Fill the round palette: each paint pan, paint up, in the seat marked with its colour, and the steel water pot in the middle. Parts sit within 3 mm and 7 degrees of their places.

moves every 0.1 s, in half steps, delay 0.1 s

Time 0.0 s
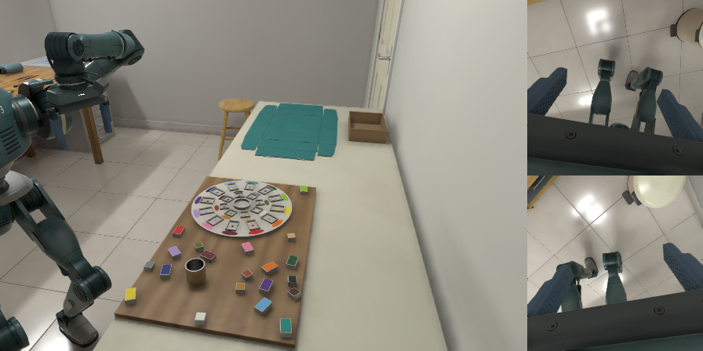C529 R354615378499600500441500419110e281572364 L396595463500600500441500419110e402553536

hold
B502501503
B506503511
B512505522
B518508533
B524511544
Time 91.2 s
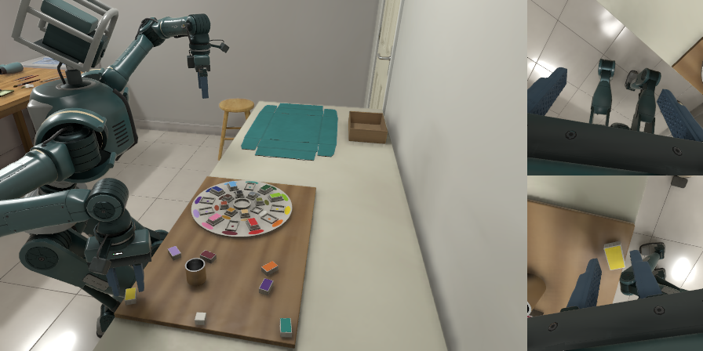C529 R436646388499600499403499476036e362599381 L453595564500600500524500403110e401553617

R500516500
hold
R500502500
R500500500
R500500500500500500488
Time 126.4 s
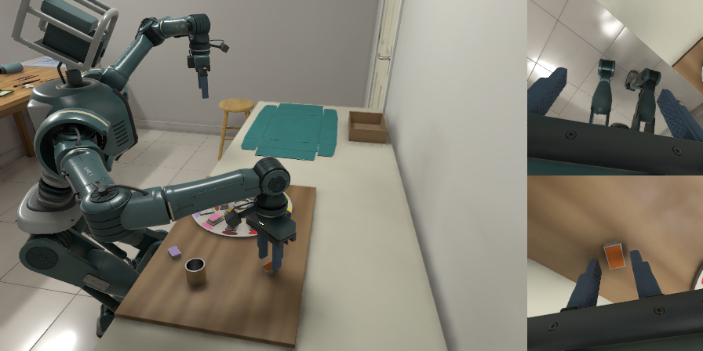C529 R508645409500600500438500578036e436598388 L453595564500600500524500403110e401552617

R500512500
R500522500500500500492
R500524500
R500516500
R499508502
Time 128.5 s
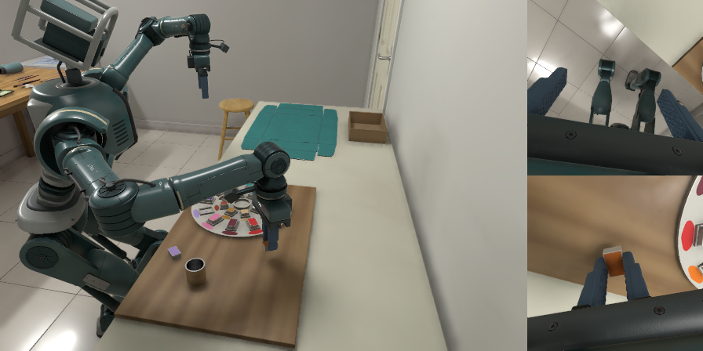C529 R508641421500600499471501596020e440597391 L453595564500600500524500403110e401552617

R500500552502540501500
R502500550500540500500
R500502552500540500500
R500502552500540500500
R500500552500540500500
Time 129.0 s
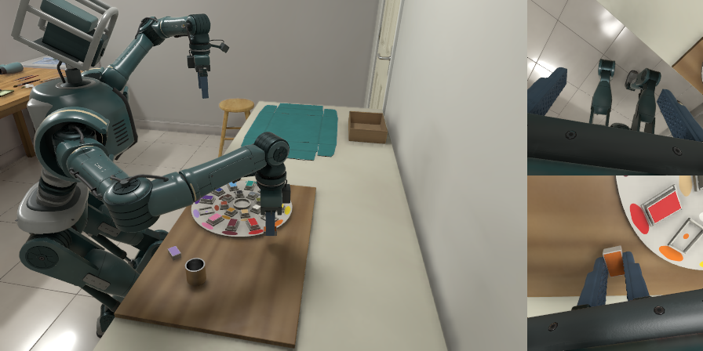C529 R508641435500600500506500600020e445597396 L453595564500600500524500403110e401552617

R502500550500540500500
R502500550500540500500e522496520
R500502552500540500500e522492520
R500502552500540500500e520498524
R501506547500538500500e519500521
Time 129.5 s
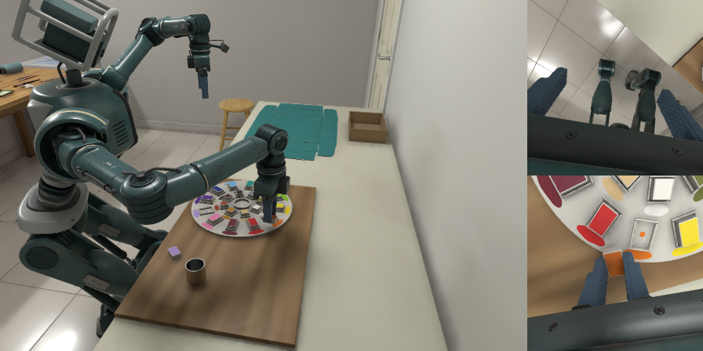C529 R508642448500600499541501591020e450597401 L453595564500600500524500403110e401552617

R502512543500538500500e518506523
R500516534500536500500e515506518
R500516524500532500500
R501510513501520498500
hold
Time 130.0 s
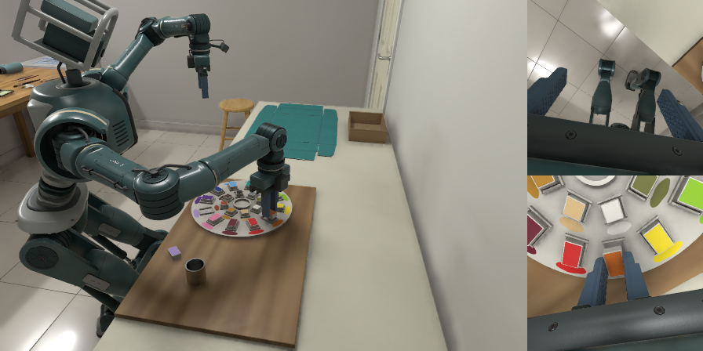C529 R508645456500600499565501576020e454598405 L453595564500600500523500403110e401552617

hold
hold
R498504499
R498510499
R500514500
R500514500500500500510
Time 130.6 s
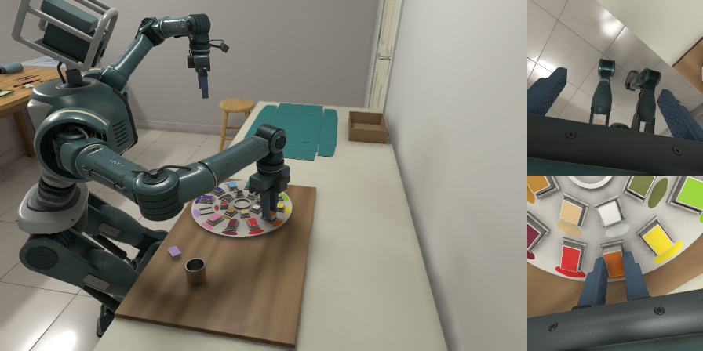C529 R508646456500600500565500576020e453599405 L453595564500600500524500403110e401552617

R500510500500500500508
hold
hold
R500496500
R500484500
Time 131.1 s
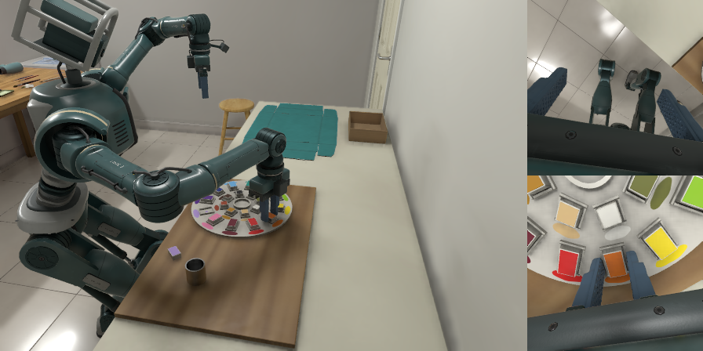C529 R508648456500600500565500576028e453599405 L453595564500600500524500403110e401552617

R497472498500500500508
R479476488500502500500
R457486475500506500500
R433494460500510500500
R414496449502512501500
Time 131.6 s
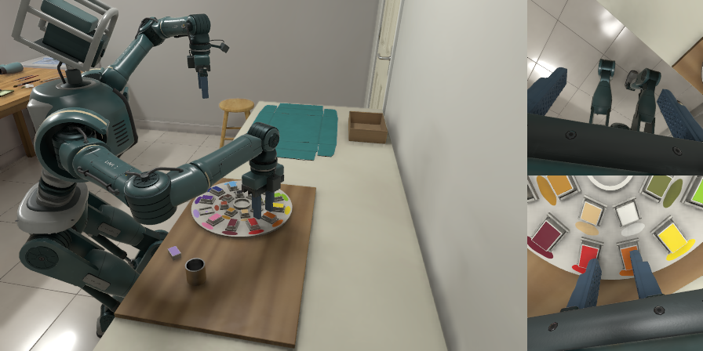C529 R502643452500600499567500574036e450598401 L453595564500600500524500403110e401552617

R405498443500512503500
R404500442499512502500
R404500442500512500500
R404500442502512501500
R405502443500512503500
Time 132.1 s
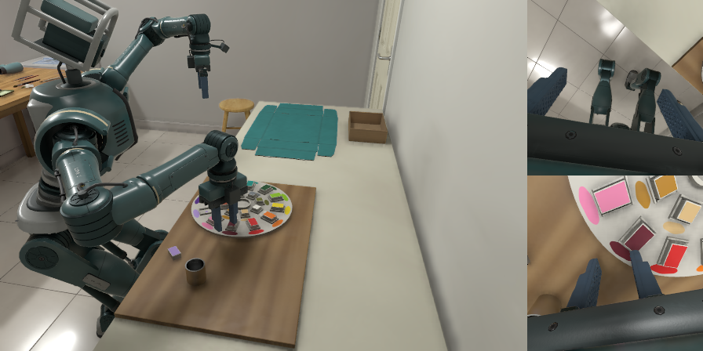C529 R475643436500600500576500566036e424597382 L453595564500600500524500403110e401552617

R405502443499512502500
R410504447500512500500
R420508451502512501500e390496479
R436510462500508503500
R457510475499506502500
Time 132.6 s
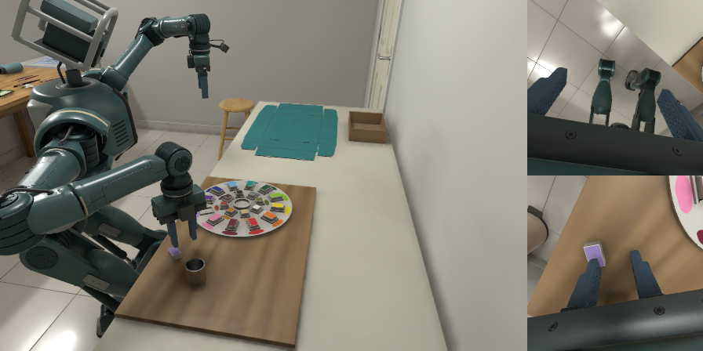C529 R455644423500600500582500558036e400594375 L453595564500600500524500403110e401552617

R478508487
hold
hold
hold
R500512500
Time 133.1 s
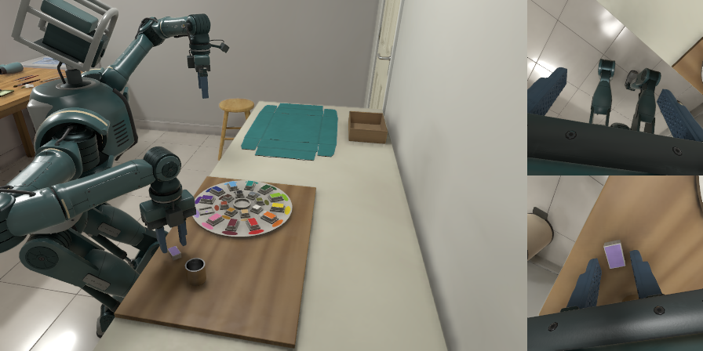C529 R451645421500600499583501556036e392594375 L453595564500600500524500403110e401552617

R500522500500500500492
R498524499
R498516499
R500508500
hold
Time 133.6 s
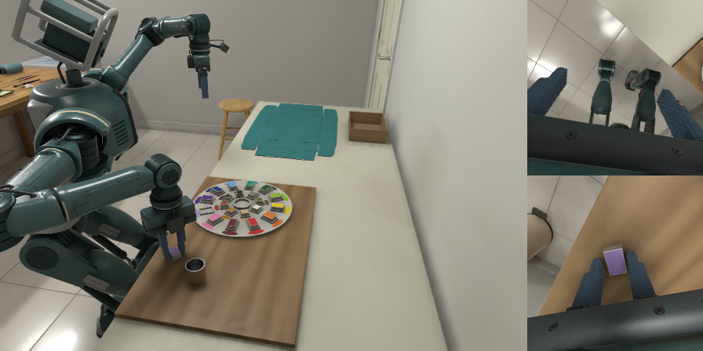C529 R451649421500600499583501556028e392594375 L453595564500600500524500403110e401552617

hold
R500500500500500500488
hold
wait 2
R500498500
R500486500
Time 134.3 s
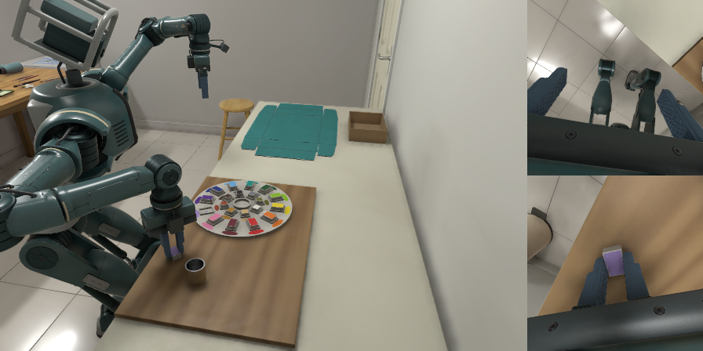C529 R451649421500600499583501556020e392594375 L453595564500600500524500403110e401552617

R500472503
R505464511500490500500
R507466522502478501500
R510474534502468501500
R515484542500464500500
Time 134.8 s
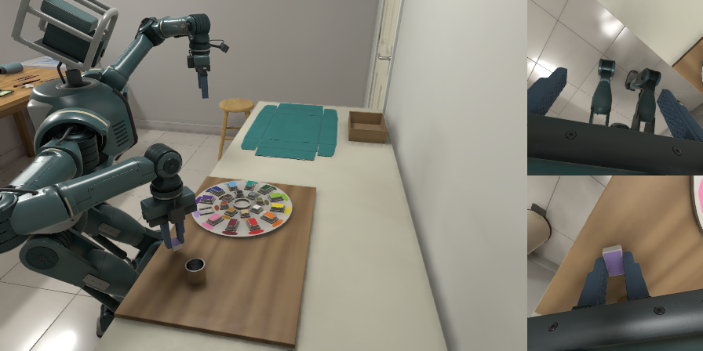C529 R452643423499600499578501562020e395594375 L453595564500600500524500403110e401552617

R516494548500460500500
R516498548500460500500
R514500546500460500500
R514500546501460498500
R514500546501460498500
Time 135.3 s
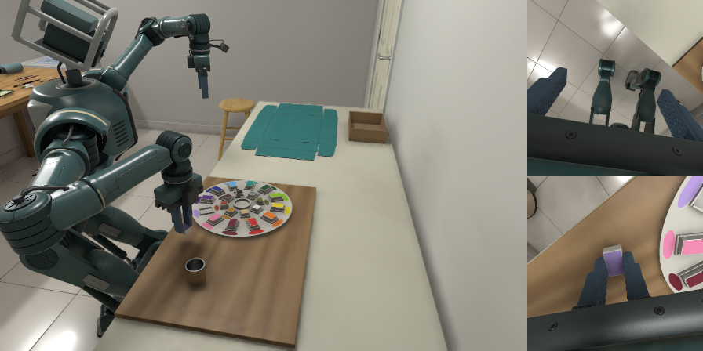C529 R455641435499600499553501585020e409595377 L453595564500600500524500403110e401552617

R514500546500460500500
R516500548500462500500
R516500548500462500500
R516500548500460500500
R514500546500460500500
